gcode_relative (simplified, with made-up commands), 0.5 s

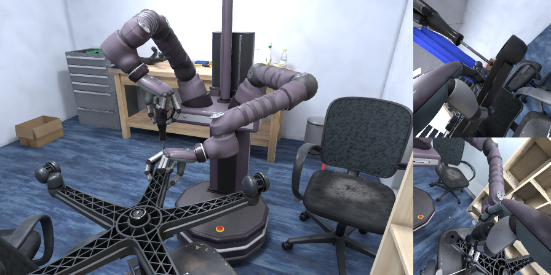R 646 -14 1065, 0 0 -100, -30 95 0, 28, tips 15 19 140, 24 60 140, 6 62 139, -9 37 57, -23 36 52. L 723 2 884, 46 -44 -77, -19 80 -57, 44, tips 15 -9 140, 24 -66 141, 7 -69 141, -9 -36 58, -23 -36 52. Camera 1365 404 1370, -86 -32 -41, -34 94 0

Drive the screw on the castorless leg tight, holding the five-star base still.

T1 G91 G1 X0.8 Y2.3 Z-2.3 A-0.2 B-0.2 C-59.7 S12.3
T1 M100 (thumb) 2.2 0.2 0.7
T1 M100 (middle) -0.9 -0.3 -0.8
T2 G91 G1 X0.0 Y0.0 Z0.0 A0.0 B0.0 C0.0 S29.2
